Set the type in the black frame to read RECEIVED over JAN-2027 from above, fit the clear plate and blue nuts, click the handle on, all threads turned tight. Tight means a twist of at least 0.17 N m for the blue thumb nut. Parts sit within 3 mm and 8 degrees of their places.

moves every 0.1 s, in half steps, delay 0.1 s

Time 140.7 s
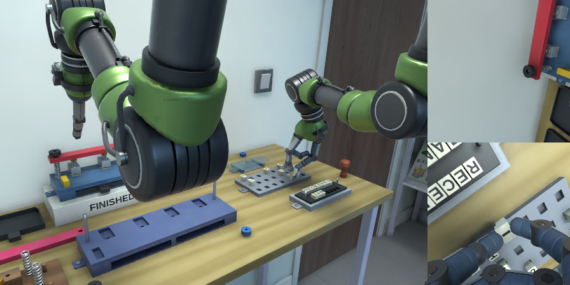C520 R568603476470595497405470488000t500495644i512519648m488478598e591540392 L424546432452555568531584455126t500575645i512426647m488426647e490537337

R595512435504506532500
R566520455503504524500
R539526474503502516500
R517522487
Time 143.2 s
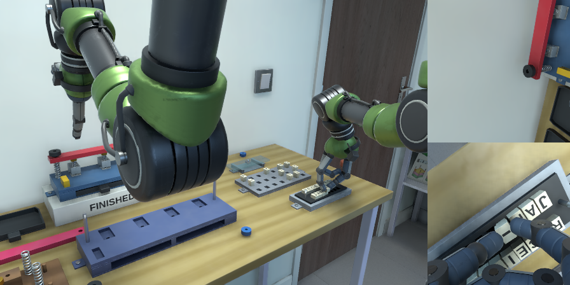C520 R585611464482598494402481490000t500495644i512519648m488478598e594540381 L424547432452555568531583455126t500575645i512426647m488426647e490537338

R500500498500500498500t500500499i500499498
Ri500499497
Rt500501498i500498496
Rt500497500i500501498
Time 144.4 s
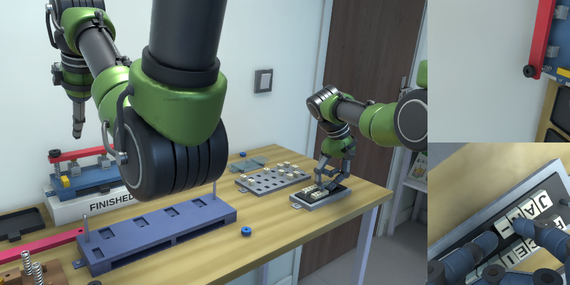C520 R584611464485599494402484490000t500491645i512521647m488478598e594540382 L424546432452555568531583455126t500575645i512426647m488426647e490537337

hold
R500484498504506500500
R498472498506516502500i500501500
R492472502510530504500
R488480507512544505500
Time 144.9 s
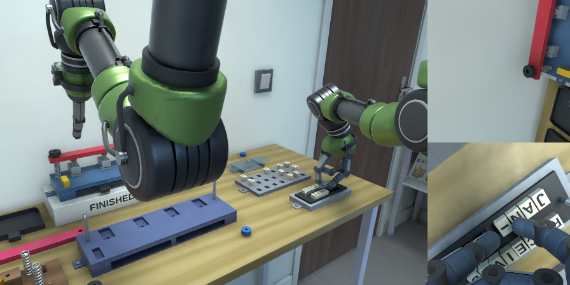C520 R584609464484599496402484493000t500492645i512521647m488478598e594540381 L424546432452555568531583455126t500575645i512426647m488426647e490537337

R481490515512558505500
R475496519512570507500
R467498526513580511500
R461500528513588513500
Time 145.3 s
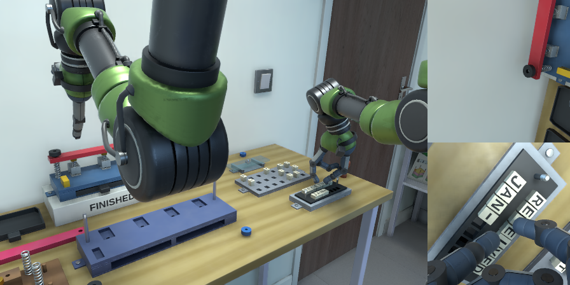C520 R581607467482598508404480520000t500492645i512521647m488478598e594540382 L424546432452555568531583455126t500575645i512426647m488426647e490537337

R456500534509596518500
R452498536505602520500
R450498538501606522500
R448498543497610524500
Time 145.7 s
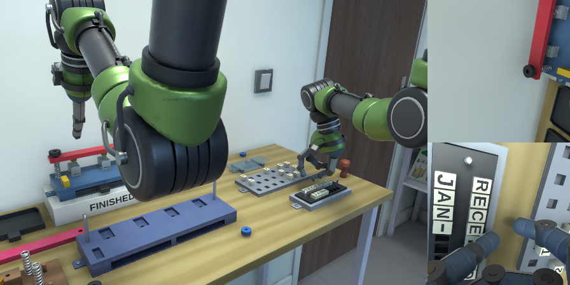C520 R574607473482595524429470564000t500492645i512521647m488478598e593540387 L424546432452555568531583455126t500575645i512426647m488426647e490537338

R446498545491612524500
R446498547485614523500
R446498547481614521500
R446498545477614519500
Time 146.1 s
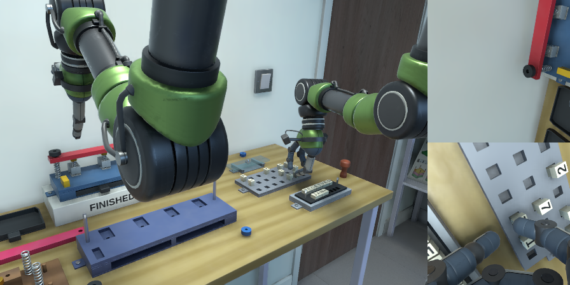C520 R565607480487594531485467593000t500492645i512521647m488478598e591539396 L424546432452555568531583455126t500575645i512426647m488426647e490537337

R446498545477612519500
R448496543477610517500
R450496540479606513500
R454498538478600509500
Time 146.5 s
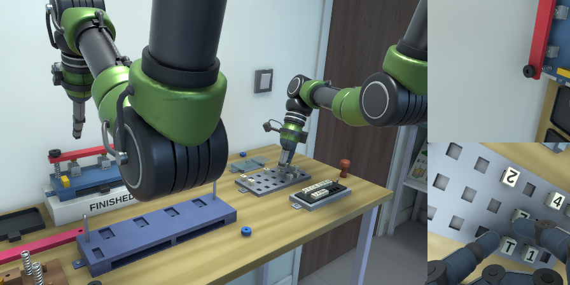C520 R556607488495597524548481586000t500492645i512521647m488478598e588537406 L424546432452555568531583455126t500575645i512426647m488426647e490537337

R458498534480592507500
R463498530482584505500
R469502523486576503500
R475506517488566501500
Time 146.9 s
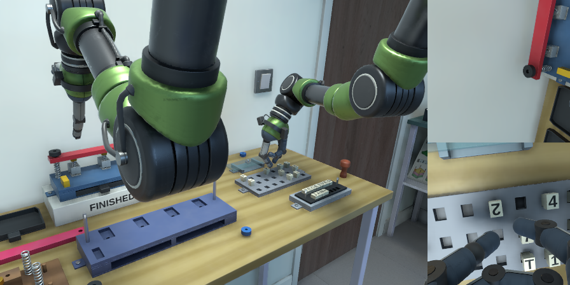C520 R549607494502599513586492550000t500492645i512521647m488478598e586534413 L424546432452555568531583455126t500575645i512426647m488426647e490537337

R483514513490552500500
R490518506492536498500
R496516502494520498500
R498508500498510500500
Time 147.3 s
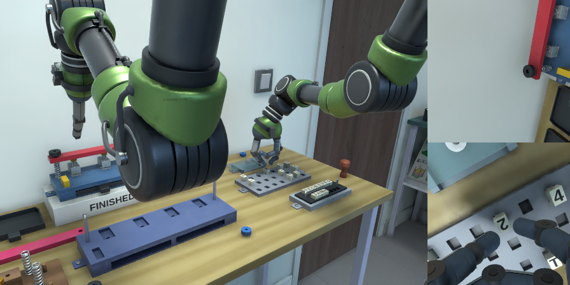C520 R545609497505600505598494519000t500492645i512521647m488478598e584533416 L424546432452555568531583455126t500575645i512426647m488426647e490537337

hold
hold
R502498498
hold
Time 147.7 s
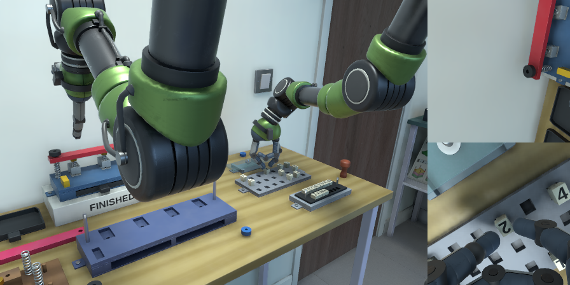C520 R545610497505600504599494515000t500492645i512521647m488478598e584533417 L424546432452555568531583455126t500575645i512426647m488426647e490537337

R502502498
R500506498500498500500
R500510498
R500512498
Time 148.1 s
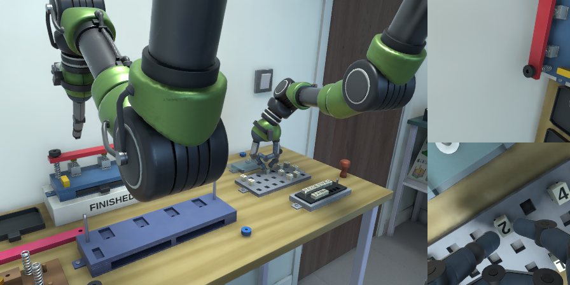C520 R545611497505600504599494516000t500492645i512521647m488478598e584533417 L424546432452555568531583455126t500575645i512426647m488426647e490537337

R502512498
R502510498
hold
hold
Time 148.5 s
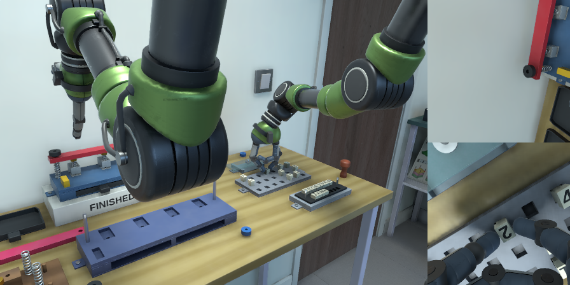C520 R545613497505600504599494516000t500492645i512521647m488478598e584532418 L424546432452555568531583455126t500575645i512426647m488426647e490537337

hold
R500500498
hold
hold
Rt500503498i500497500
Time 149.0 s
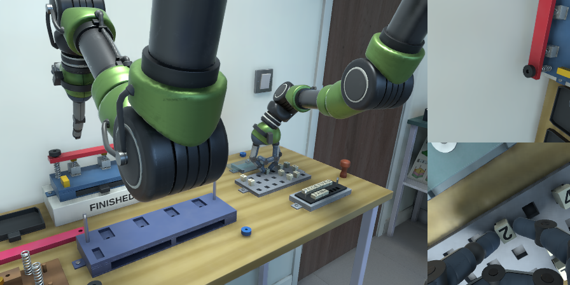C520 R545614497505600504599494516000t500492645i512521647m488478598e583532418 L424546432452555568531583455126t500575645i512426647m488426647e490537337

hold
Ri500497500
Rt500502499i500496500
Rt500503499i500494499
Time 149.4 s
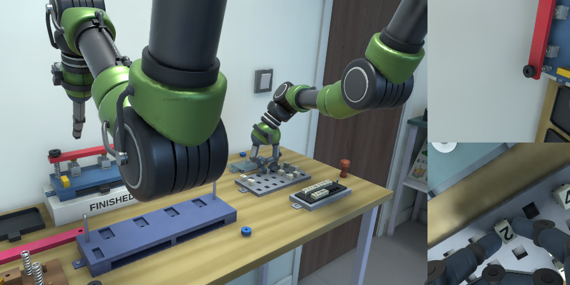C520 R545614497505600504599494516000t500494644i512520647m488478598e583532418 L424546432452555568531583455126t500575645i512426647m488426647e490537337

Rt500504498i500493498
Rt500505498i500492497
Rt500506498i500491497
Rt500506497i500491496
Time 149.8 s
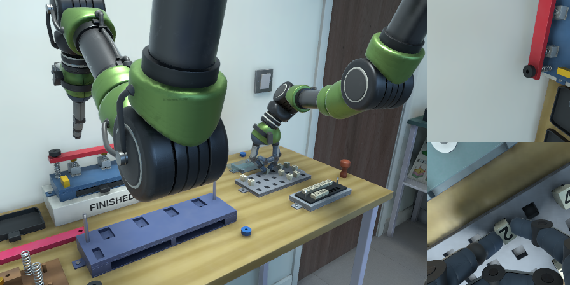C520 R545614497505600504599494516000t500495644i512518647m488478598e583532418 L424546432452555568531583455126t500575645i512426647m488426647e490537337

hold
hold
R502472496502500500500
R502448496504498500500
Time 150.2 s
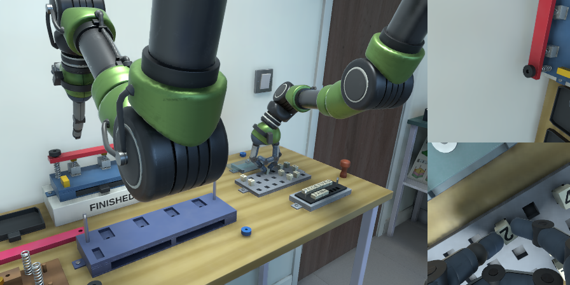C520 R545613497505600504599494516000t500496643i512519646m488478598e583532418 L424546432452555568531583455126t500575645i512426647m488426647e490537337

R502438496504492500500
R504444494504482498500
R510462490504468496500
R517478485506454494500
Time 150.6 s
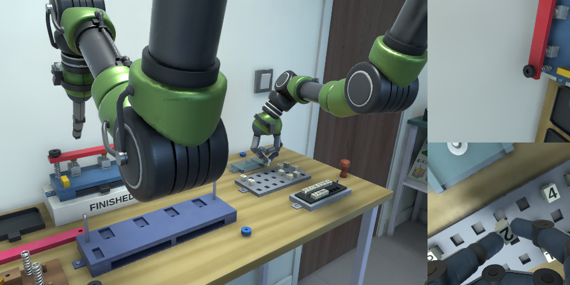C520 R546604497506600507597493522000t500496643i512519646m488478598e584533415 L424546432452555568531584455126t500575645i512426647m488426647e490537337

R525490479508440492500
R533496474510428490500
R541498468513418487500
R546498464515410483500
